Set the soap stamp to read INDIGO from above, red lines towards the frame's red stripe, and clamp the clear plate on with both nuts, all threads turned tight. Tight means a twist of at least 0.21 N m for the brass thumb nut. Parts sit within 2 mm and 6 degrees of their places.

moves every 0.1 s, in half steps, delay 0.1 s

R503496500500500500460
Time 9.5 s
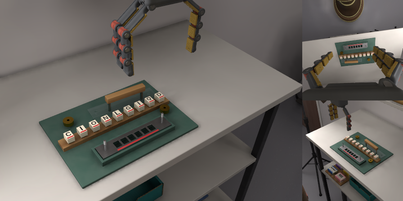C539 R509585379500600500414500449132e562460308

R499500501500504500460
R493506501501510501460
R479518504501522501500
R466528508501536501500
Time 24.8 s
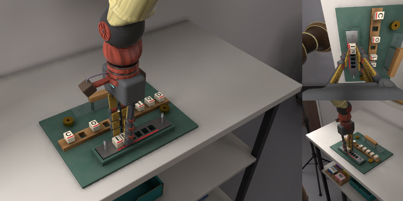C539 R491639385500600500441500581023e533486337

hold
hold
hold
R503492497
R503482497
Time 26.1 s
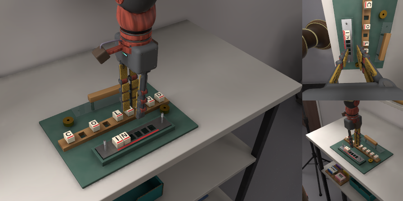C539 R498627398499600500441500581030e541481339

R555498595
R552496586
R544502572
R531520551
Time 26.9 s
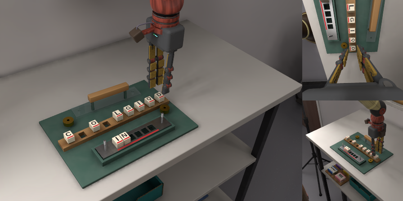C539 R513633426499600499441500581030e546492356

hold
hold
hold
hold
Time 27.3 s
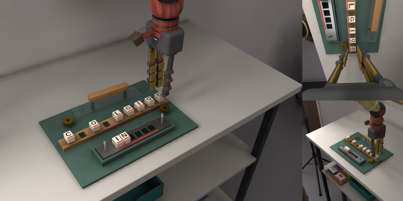C539 R513635425500600500441500581030e546492356

hold
R499498499
hold
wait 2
R503506497
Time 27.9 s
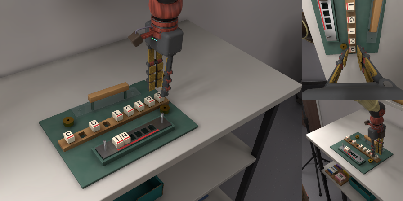C539 R512635425500600500441500581030e546492357

R501516496
R501524496
R501520499
R501512499
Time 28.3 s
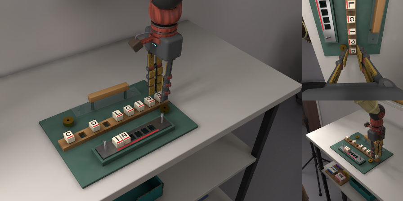C539 R512639425500600500441500581030e545494358

hold
hold
R501496499500500500490
hold
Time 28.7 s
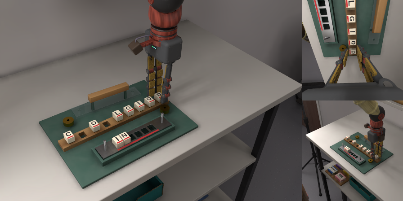C539 R512640425500600500441500581030e545495358

hold
hold
hold
hold
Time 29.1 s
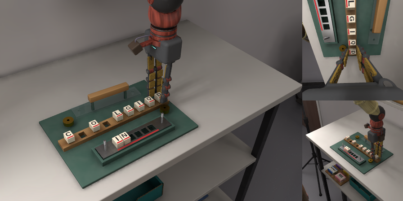C539 R512640425500600500441500581025e545495359

hold
hold
R501498499500500500496
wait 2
R501486499
R501474499
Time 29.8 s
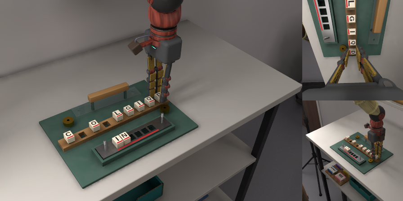C539 R512640425500600499441500581023e545495359

R501450496
R500436489
R489434472
R479450450
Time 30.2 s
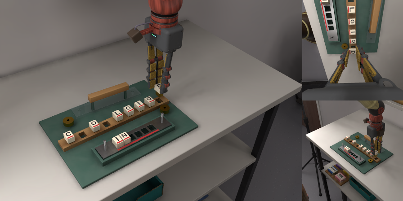C539 R512630424500600500441500581023e546490354

R466470426
R458486409500500500500
R455496401
R457498402
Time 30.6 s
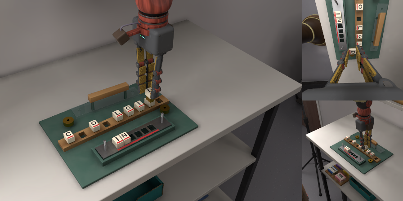C539 R504625408500600501441499581023e545483344

R461500409
R465506422
R478524446
R489540469
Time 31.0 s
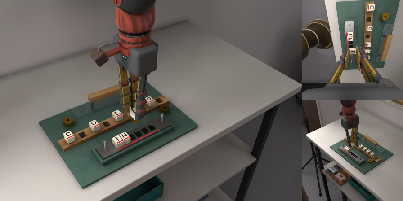C539 R496626390500600501441499581023e541479335

R499540487
R500526497
R501510499
hold
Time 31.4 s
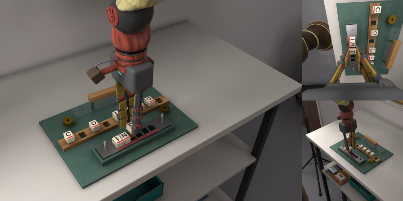C539 R495634388500600500441500581023e538483336

hold
hold
hold
hold
hold
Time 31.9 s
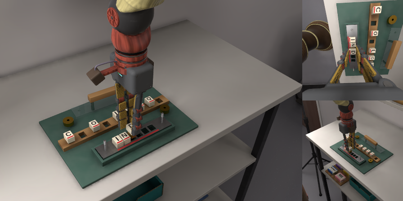C539 R495634387500600500441500581023e537483336

R504496501
hold
hold
hold
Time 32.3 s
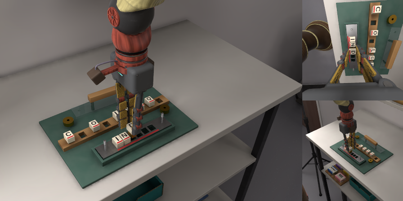C539 R495634388500600500441500581023e538483336

R501498499
R501502499
R501504499
R501506499
R501508499
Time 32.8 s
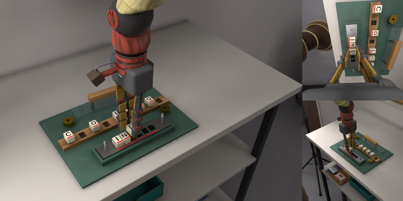C539 R495635388500600500441500581023e537483337

R503508500
R503508500
R503508500
R504510499
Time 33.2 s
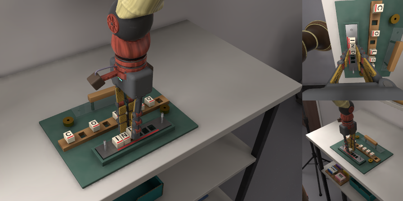C539 R495638388500600500441500581023e536485338

R504508499
R504504499
hold
hold
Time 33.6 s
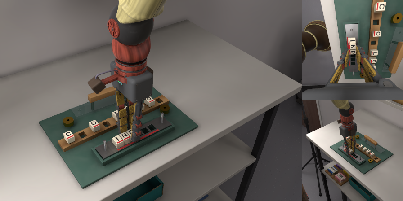C539 R495640388500600500441500581023e536486339

R503498500500500500510
R503498500500500500507
hold
hold
hold
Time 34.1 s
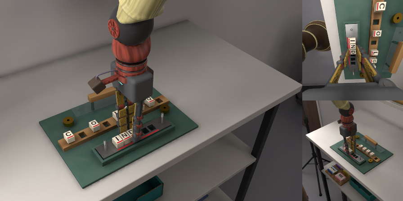C539 R495640388500600500441500581030e535486339

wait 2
R501494499
R501490499
R501484499
R503472500
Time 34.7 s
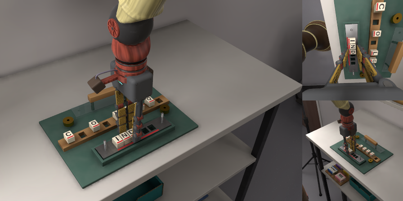C539 R495639388500600500441500581030e536486339

R504452504
R506444517
R508450537
R512468561
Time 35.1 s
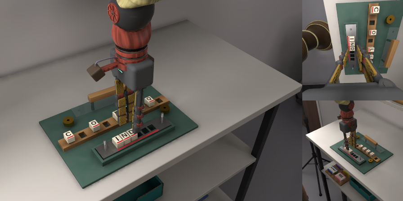C539 R495631389500600500441499581030e539482336

R515484583
R517496591
R515500583
R512508564
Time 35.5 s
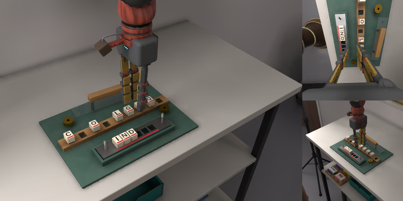C539 R497628405500600499441500581030e540484343

R510522541
R506530520
R504528507
R501518501
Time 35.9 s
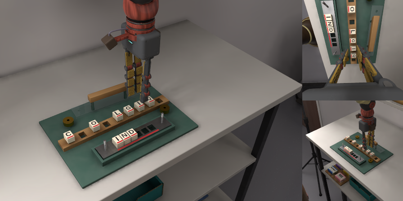C539 R499632415500600499441501581030e539490350

hold
hold
R504496499
hold
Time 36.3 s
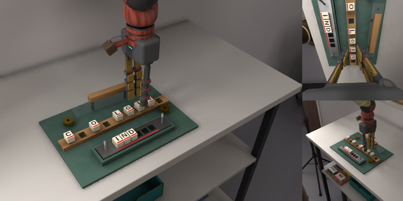C539 R499635415500600500441500581030e539491351

hold
R503506500
R503518500
R504524499
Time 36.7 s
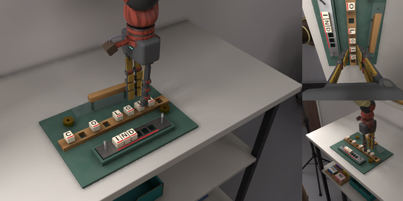C539 R499635415500600500441500581030e539492351

R504520499
R504510499
hold
R501496499
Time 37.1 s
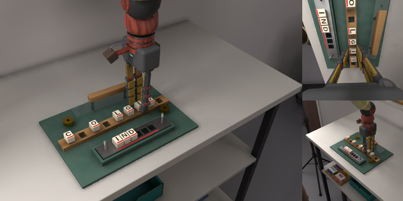C539 R499640415500600500441500581030e538494353

R501498499500500500490
hold
hold
hold
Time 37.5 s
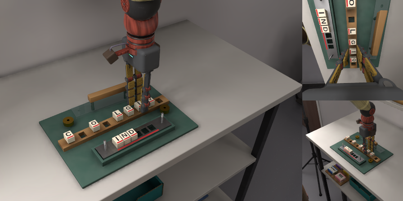C539 R499640415500600500441500581030e538494353

hold
hold
hold
hold
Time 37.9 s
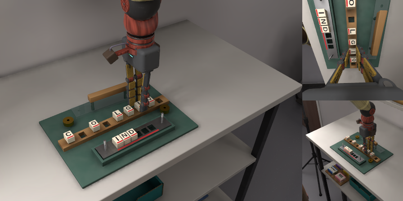C539 R499640415500600500441500581024e538494353

R503498500500500500496
hold
hold
R503488500
R504476499
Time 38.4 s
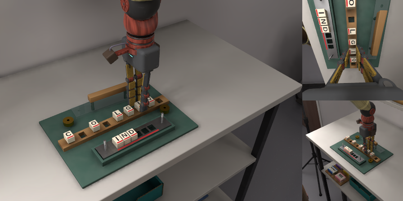C539 R499640415500600500441500581023e538494353

R503458497
R503446492
R502446476
R502460456
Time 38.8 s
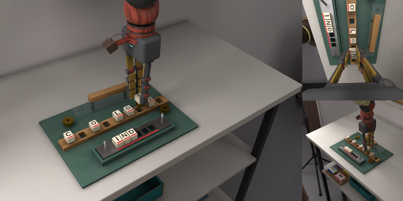C539 R499632414500600500441500581023e539490350

R502478434
R502492417
R502498417
R503500429
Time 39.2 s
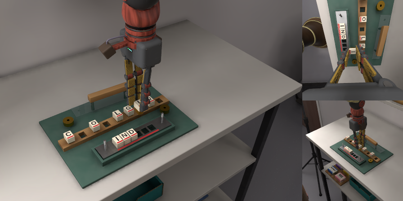C539 R499628400500600501441500581023e541483341

R503512452
R503526472
R501526490
R503520497
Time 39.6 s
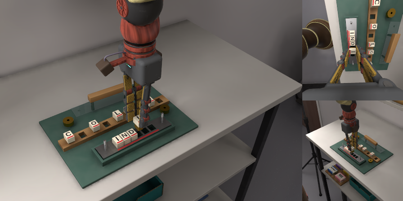C539 R499632391500600500441500581023e540482337

R504508499
hold
R501496499
hold
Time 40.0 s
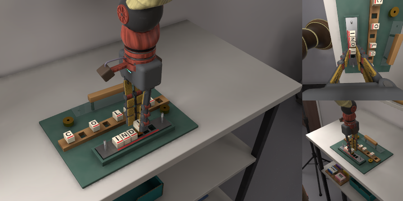C539 R499634391500600500441500581023e540483338

hold
hold
R503498500
R501500499
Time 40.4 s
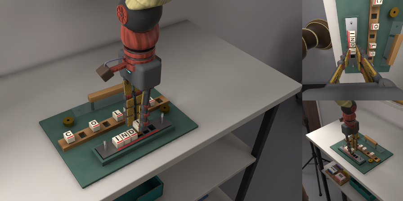C539 R499634391500600500441500581023e539483338

R501504499
R501508499
R501508499
R503508500
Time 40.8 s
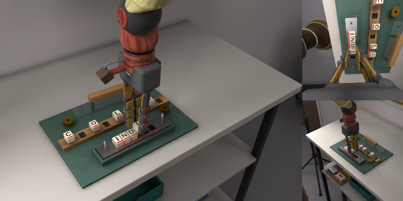C539 R499636391500600500441500581023e539484339

R501508501
R503508500
R501508499
R501508499
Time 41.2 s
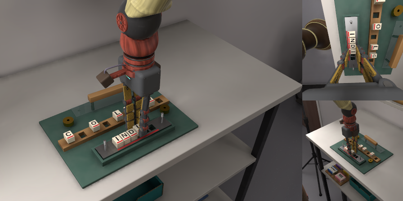C539 R499639391500600500441500581023e538486340

hold
hold
R504498499501500501510
R504498499500500500507
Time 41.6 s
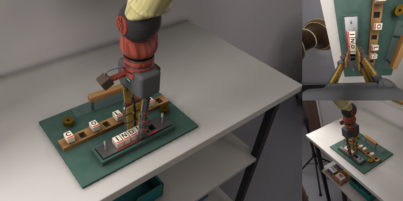C539 R499640391500600500441500581023e537486340

R503498500500500500500
hold
hold
hold
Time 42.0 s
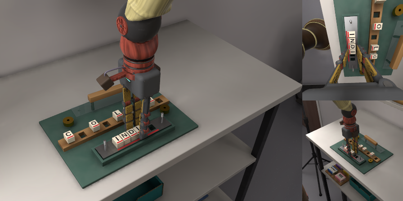C539 R499640391500600500441500581030e537486340

R503492497
R503486497
R503474500
R501456504
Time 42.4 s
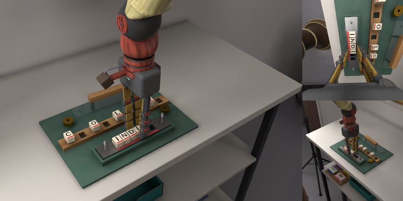C539 R499638391500600500441500581030e538486340

R499442513
R491446534
R484464555
R477484573
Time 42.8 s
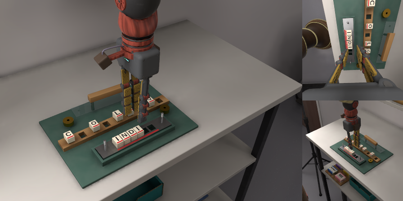C539 R497628395500600500441500581030e540482337

R477498576
R483516557
R491530534
R499532513
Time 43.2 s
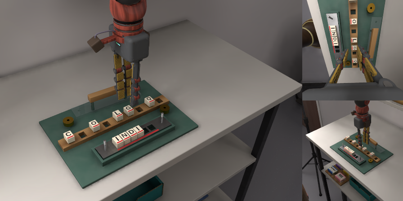C539 R492630409500600499441501581030e537487345

R503522503
R503510497
hold
R503498500
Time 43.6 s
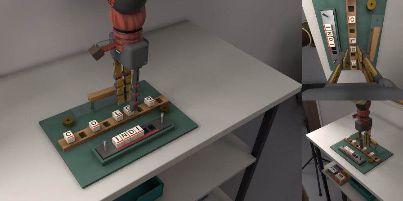C539 R492635410500600500441500581030e536491348

hold
R503498500
R501506499
R501516499
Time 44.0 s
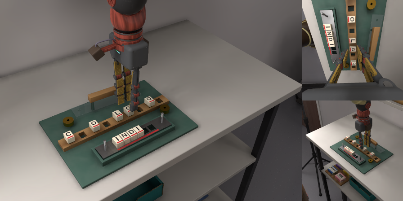C539 R492635410500600500441500581030e535491349

R500520500
R501518501
R503510500
hold
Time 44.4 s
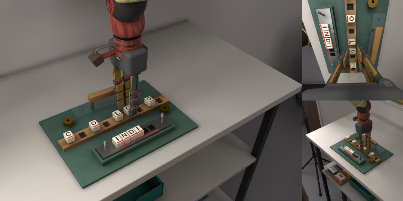C539 R492640410500600500441500581030e534494350

hold
R501496499500500500490
R501498499
hold
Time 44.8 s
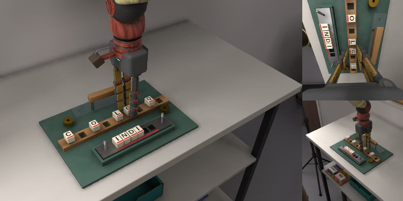C539 R492640410500600500441500581030e534494350

hold
hold
hold
hold
R503496500500500500496
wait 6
R504486499
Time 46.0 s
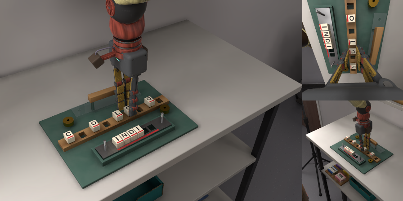C539 R492640410500600500441500581023e534494350

R503474497
R504452496
R509442489
R520446472
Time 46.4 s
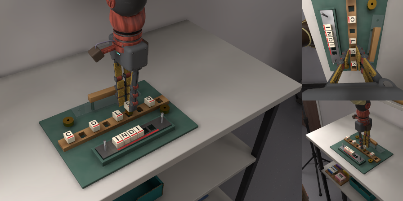C539 R492634410500600500441500581023e535491348

R534468452
R543484438
R545496435
R536512448
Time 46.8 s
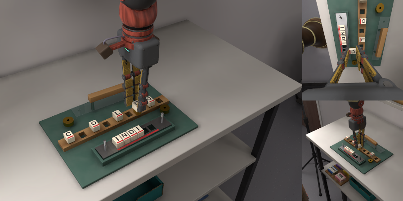C539 R499628400500600501441499581023e541483341

R523524466
R511528486
R504524496
R503512500
